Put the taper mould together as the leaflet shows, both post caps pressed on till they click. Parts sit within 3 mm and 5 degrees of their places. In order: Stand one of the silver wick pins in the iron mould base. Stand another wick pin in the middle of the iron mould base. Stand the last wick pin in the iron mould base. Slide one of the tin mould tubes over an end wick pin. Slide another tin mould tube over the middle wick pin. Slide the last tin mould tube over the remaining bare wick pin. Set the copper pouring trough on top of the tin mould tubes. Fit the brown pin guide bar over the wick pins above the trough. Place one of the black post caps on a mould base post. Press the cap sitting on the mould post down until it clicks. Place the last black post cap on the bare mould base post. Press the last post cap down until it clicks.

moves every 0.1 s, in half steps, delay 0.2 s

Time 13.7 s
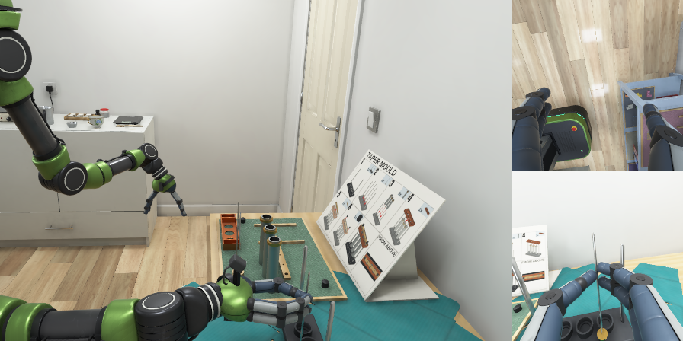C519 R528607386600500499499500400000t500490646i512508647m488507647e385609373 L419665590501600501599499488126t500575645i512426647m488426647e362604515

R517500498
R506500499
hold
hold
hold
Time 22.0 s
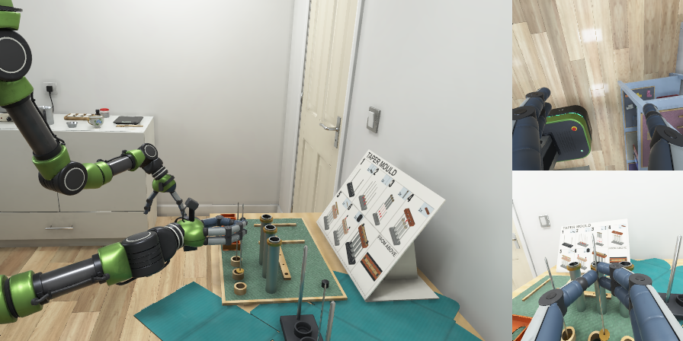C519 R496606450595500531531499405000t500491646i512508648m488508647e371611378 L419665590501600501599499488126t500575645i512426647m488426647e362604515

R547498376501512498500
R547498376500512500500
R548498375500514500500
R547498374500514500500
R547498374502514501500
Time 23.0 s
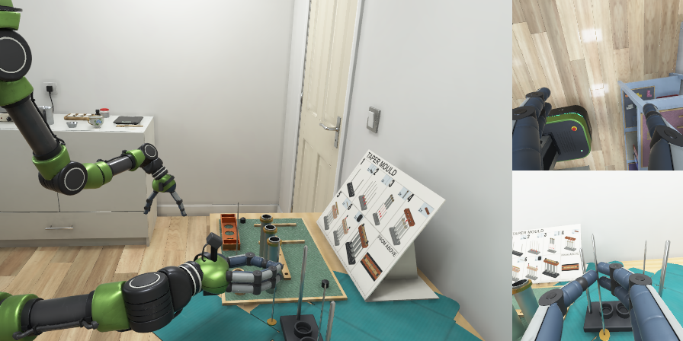C519 R515605403599500516516500401000t500491646i512508648m488508647e378610375 L419665590501600501599499488126t500575645i512426647m488426647e362604515

R571510482
R558508495
R534504499
hold
hold
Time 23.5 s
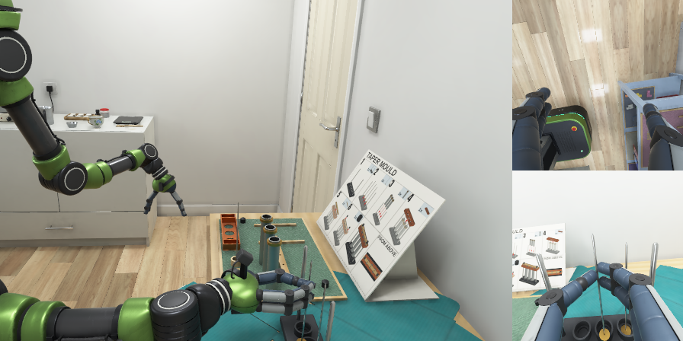C519 R529607396599500513513500401000t500491646i512508648m488508647e390607374 L419665590501600501599499488126t500575645i512426647m488426647e362604515

hold
hold
R502506501
R503514502
R503522502
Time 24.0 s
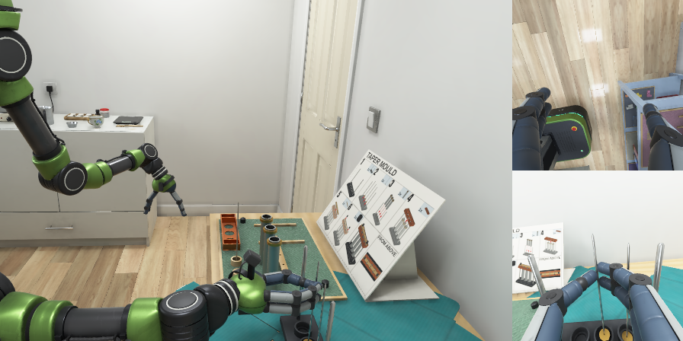C519 R530607396599500513513500401000t500491646i512508648m488508647e391607374 L419665590501600501599499488126t500575645i512426647m488426647e362604515

R502524501
R500518500
R498510499
hold
hold
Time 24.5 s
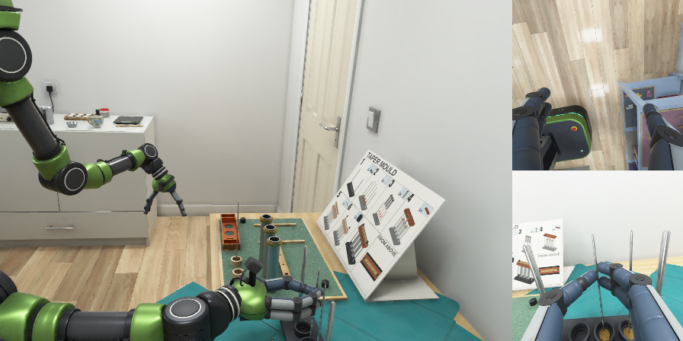C519 R531611397599500513513500401000t500491646i512508648m488508647e392607374 L419665590501600501599499488126t500575645i512426647m488426647e362604515

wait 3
Rt500502500i500498499m500498499
Rt500499500i500499500m500499500
Rt500499500i500502500m500502500
Rt500497500i500503500m500503500
Rt500496500i500505500m500505500
Rt500493500i500508500m500507500
Rt500495499i500506499
Rm500503499
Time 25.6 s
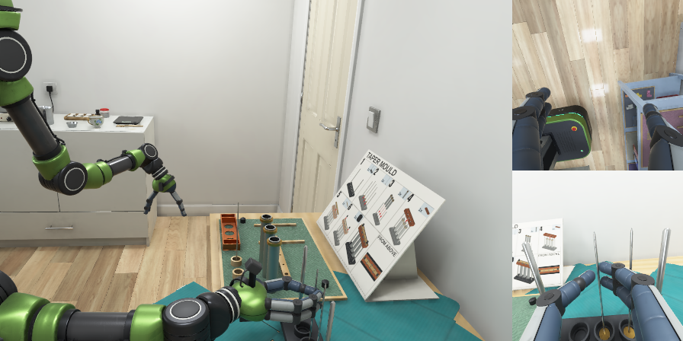C519 R531612397599500513513500401009t500486646i512512648m488513647e392607374 L419665590501600501599499488126t500575645i512426647m488426647e362604515

Ri500501499
hold
R490498497
R471498495
R449500500
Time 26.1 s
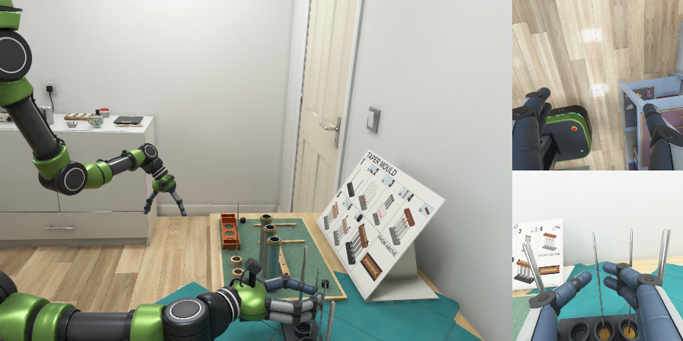C519 R531611397599500513513500401015t500483645i512516647m488515646e391607374 L419665590501600501599499488126t500575645i512426647m488426647e362604515

R430500511501498498500
R420500539501496498500
R421500570501494498500
R424502598500492500500
R428502614498490499500
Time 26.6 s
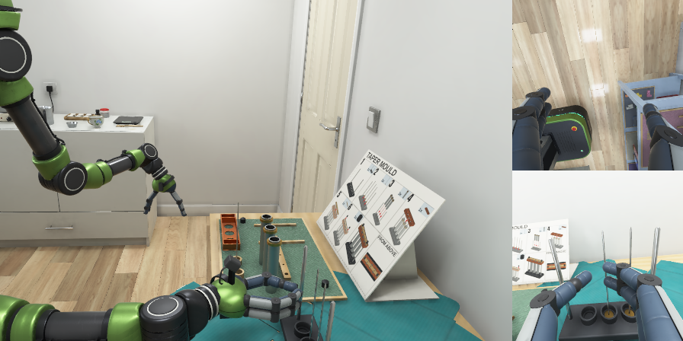C519 R519612402599500514514501401015t500483645i512516647m488515646e380610375 L419665590501600501599499488126t500575645i512426647m488426647e362604515

R427502621498488499500
R429502622500488500500
R427504624500488500500
R427504624501488498500
R427504624501488498500
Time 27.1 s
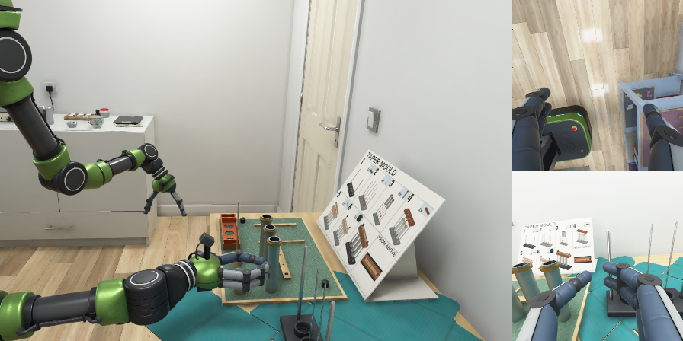C519 R505612425598500521521500402015t500483645i512516647m488515646e370611376 L419665590501600501599499488126t500575645i512426647m488426647e362604515

R427502624501488498500
R429502622500488500500
R430504620500488500500
R434504611498490499500
R440504601500490500500
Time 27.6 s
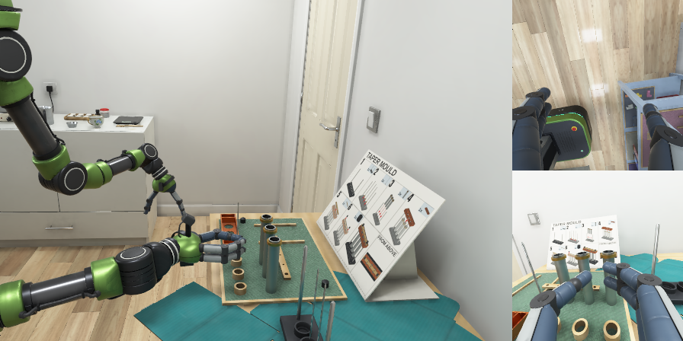C519 R492613450596500528528500404015t500483645i512516647m488515646e367611376 L419665590501600501599499488126t500575645i512426647m488426647e362604515

R451502584500492500500
R462500564500492500500
R474498543
R484498523
hold
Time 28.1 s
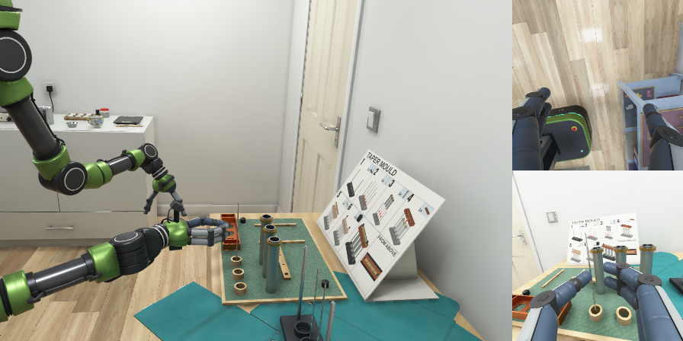C519 R483614467595500533533500405015t500483645i512516647m488515646e368611378 L419665590501600501599499488126t500575645i512426647m488426647e362604515

hold
hold
hold
R512498502
R525498507
R537498511
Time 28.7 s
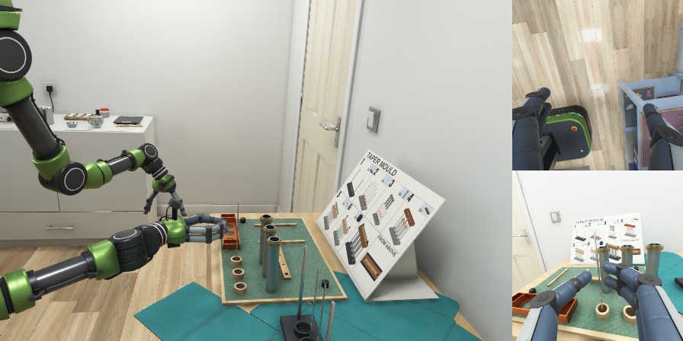C519 R483614469594500533533500406015t500483645i512516647m488515646e369611379 L419665590501600501599499488126t500575645i512426647m488426647e362604515

R543498514
R538498513
R533498511
R521498506
hold
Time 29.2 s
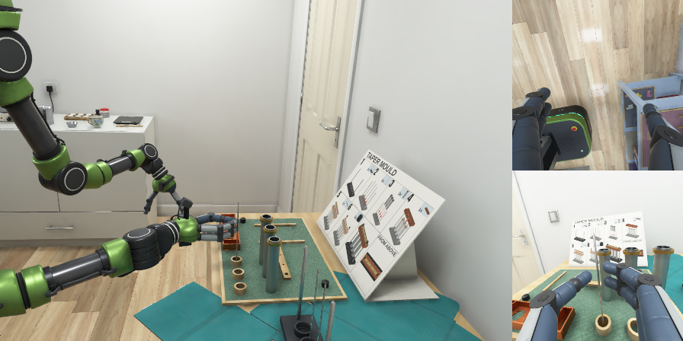C519 R490614471594500533533500406015t500483645i512516647m488515646e375610383 L419665590501600501599499488126t500575645i512426647m488426647e362604515

hold
R500498497
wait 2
Rt500504500i500495500m500495500
hold
Rt500504500i500495500
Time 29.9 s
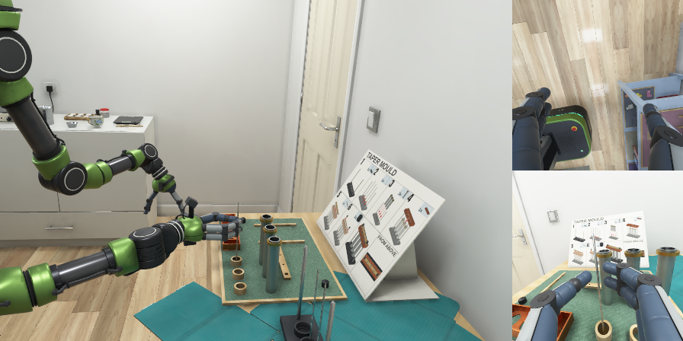C519 R492614472594500533533500406014t500484645i512515647m488515646e376610384 L419665590501600501599499488126t500575645i512426647m488426647e362604515

Rt500504500i500495500m500495500
Rt500504500i500495500m500495500
Rt500504500i500495500m500495500
Rt500504500i500495500m500495500
Rt500501499i500499499m500499499
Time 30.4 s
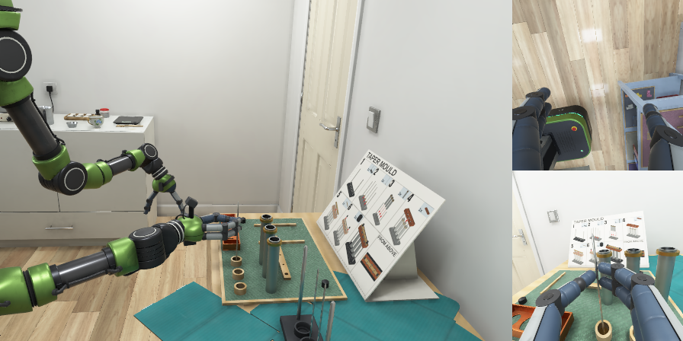C519 R492614472594500533533500406001t500490645i512508647m488508647e376610384 L419665590501600501599499488126t500575645i512426647m488426647e362604515

Rt500503498i500498498m500498498
hold
Rt500505499i500496499m500496499
Rt500504499
hold
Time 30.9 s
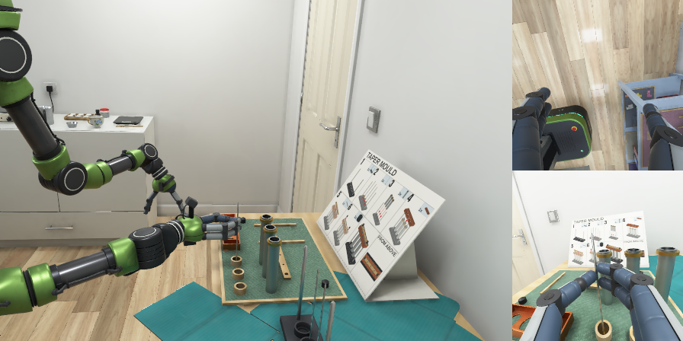C519 R492614472594500533533500406000t500491645i512507646m488507646e376610384 L419665590501600501599499488126t500575645i512426647m488426647e362604515

hold
R498480499
R499462494
R507448475500502500500
R516448451500504500500
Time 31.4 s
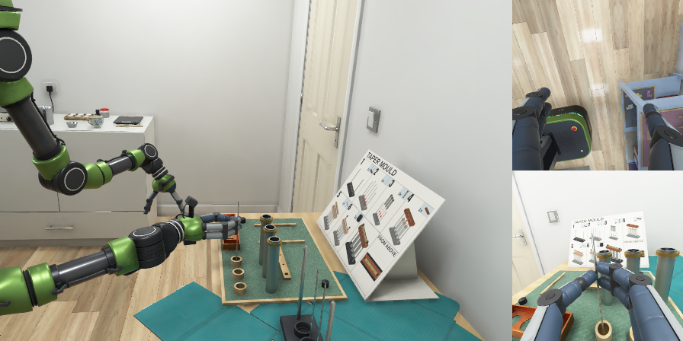C519 R492612472594500533533500406000t500490645i512507647m488507647e376610384 L419665590501600501599499488126t500575645i512426647m488426647e362604515

R528460420500508500500
R537476396500510500500
R545488380500512500500
R547494374501512498500
R548496372501512498500
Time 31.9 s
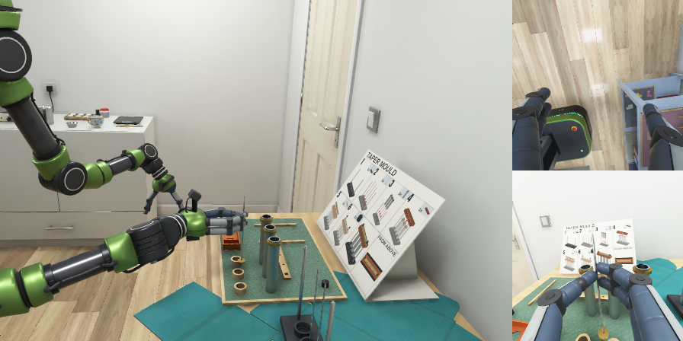C519 R497605457596500529529499404000t500490645i512507647m488507647e374610380 L419665590501600501599499488126t500575645i512426647m488426647e362604515

R548496369501512498500
R548496369500514500500
R548498369500514500500
R546498371500514500500
R548498372500512500500
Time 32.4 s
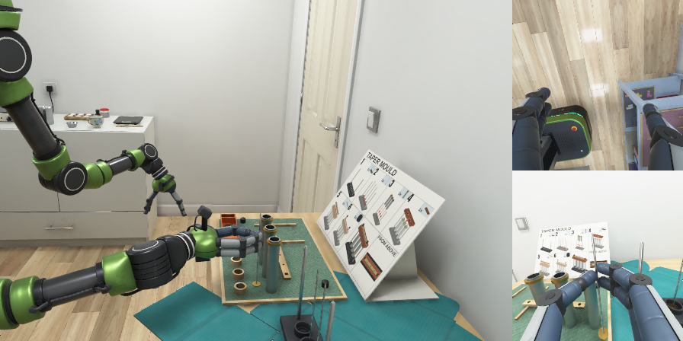C519 R508605429598500520520500402000t500490645i512507647m488507647e373611377 L419665590501600501599499488126t500575645i512426647m488426647e362604515

R555498380500512500500
R563500395500510500500
R573504425500508500500
R577510454500506500500
R573510479
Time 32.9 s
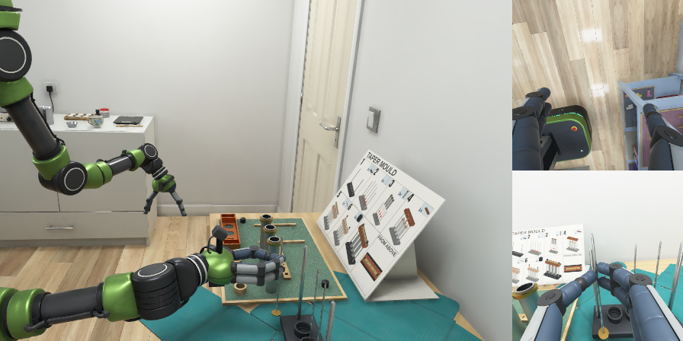C519 R519605409599500514514500401000t500490645i512507647m488507647e379610376 L419665590501600501599499488126t500575645i512426647m488426647e362604515

R559508493
R537504499
R518500499
hold
hold
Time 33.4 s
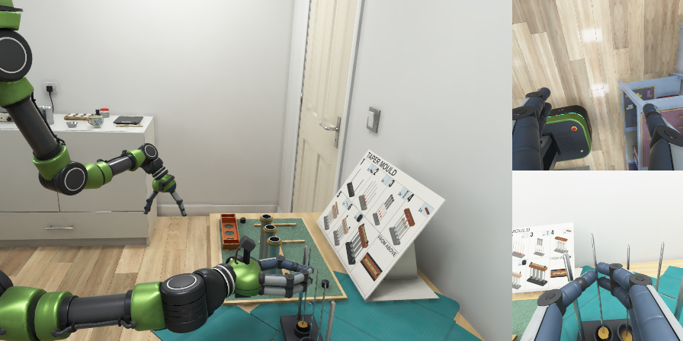C519 R529607407599500513513499401000t500490645i512507647m488507647e389608376 L419665590501600501599499488126t500575645i512426647m488426647e362604515

hold
R498508499502500501500
R498518499
R498526499
R498528499
hold
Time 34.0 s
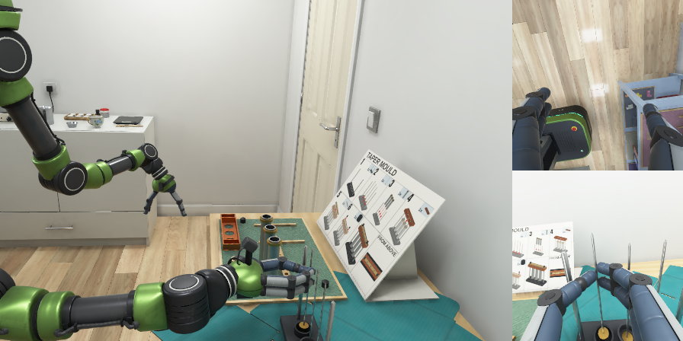C519 R529608407599500513513500401000t500490645i512507647m488507647e390608376 L419665590501600501599499488126t500575645i512426647m488426647e362604515

R498510499
hold
hold
hold
hold
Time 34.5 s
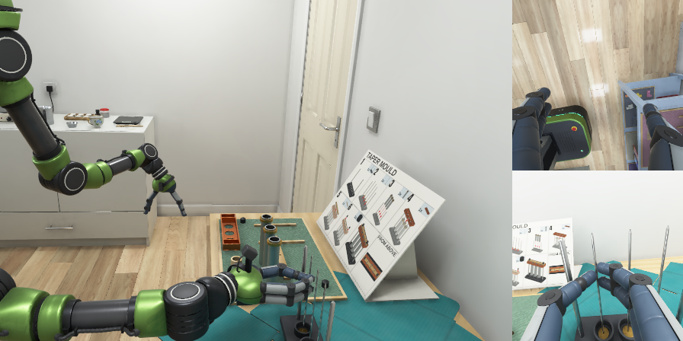C519 R529611407599500513513500401000t500490645i512507647m488507647e390607376 L419665590501600501599499488126t500575645i512426647m488426647e362604515

hold
R498500496t500502499i500498499m500498499
Rt500499500i500499500m500499500
Rt500498500i500502500m500502500
Rt500497500i500503500m500503500
R498500499t500497500i500505500m500505500
Rt500495500i500508500m500508500
Rm500506500
Ri500504500
hold
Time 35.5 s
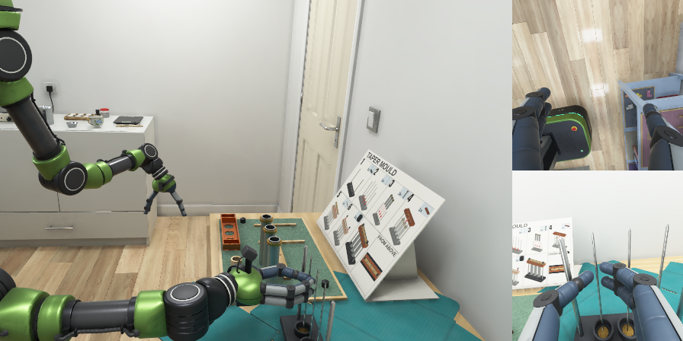C519 R529612407599500513513500401013t500484645i512514647m488514647e390607376 L419665590501600501599499488126t500575645i512426647m488426647e362604515

hold
R490498497
R474498494
R454498497502502504500t500492500i500508500m500508500
R441494504504506514500t500486500i500515500m500515500
R442490518508512529500t500487500
R457484535514520544500
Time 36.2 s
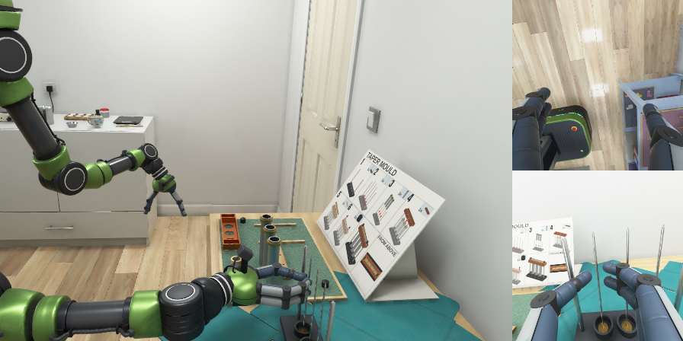C519 R525612407599502512512501401021t500480646i512518647m488519647e384609376 L419665590501600501599499488126t500575645i512426647m488426647e362604515

R475480547518526555500
R488476554520530562500
R494476556520530565500
R495476557522532566500
R495478555522534569500
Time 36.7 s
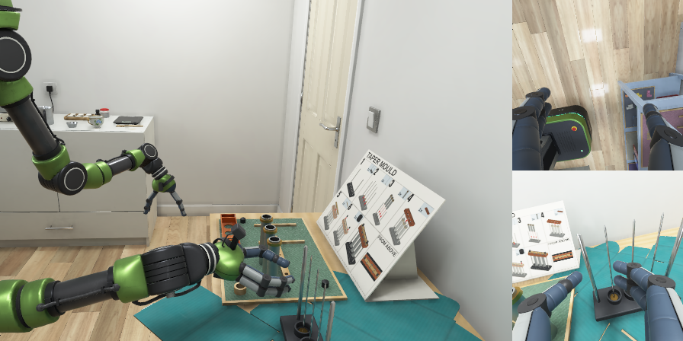C519 R519610415595532501497511401044t500469646i512530647m488530647e384609379 L419665590501600501599499488126t500575645i512426647m488426647e362604515

R495478555522534569500
R495478555522534569500
R496478556522534569500
R496478556522532569500
R497478559521532570500
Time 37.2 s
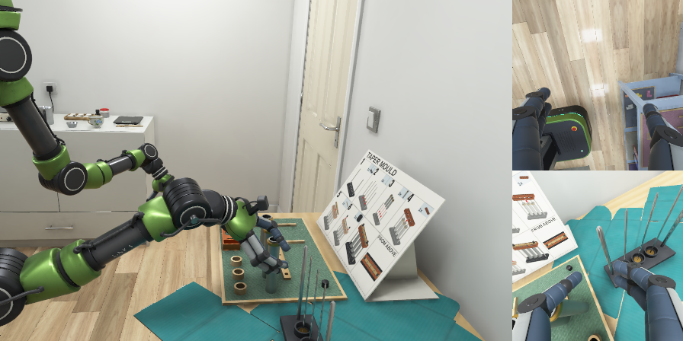C519 R518607428566574490466518408044t500469646i512530647m488530647e401603389 L419665590501600501599499488126t500575645i512426647m488426647e362604515

R496480556520530567500
R496480556519530566500
R497482552518528561500
R498482544518524555500
R497484536515520545500
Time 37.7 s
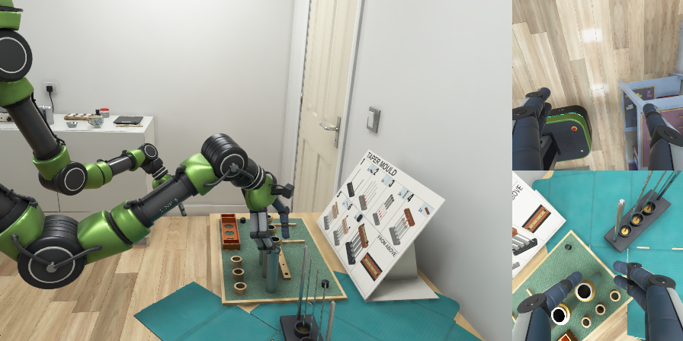C519 R517604438529595492444510418044t500469646i512530647m488530647e421588398 L419665590501600501599499488126t500575645i512426647m488426647e362604515

R499488527511516537500
R499490517509512525500
R498494509504506514500
hold
hold
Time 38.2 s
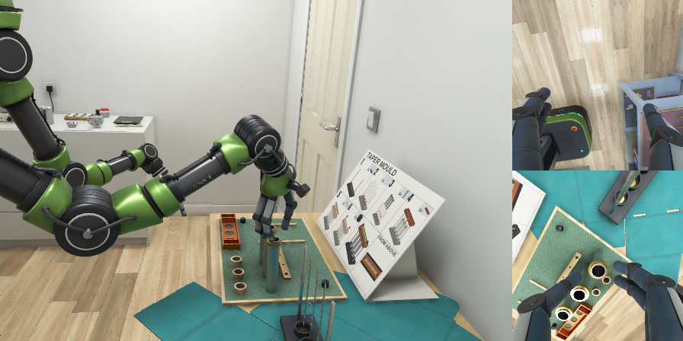C519 R517602445501600499432500426044t500469646i512530647m488530647e430579402 L419665590501600501599499488126t500575645i512426647m488426647e362604515

hold
hold
R500516497
R498534496
R498552496
R498560496
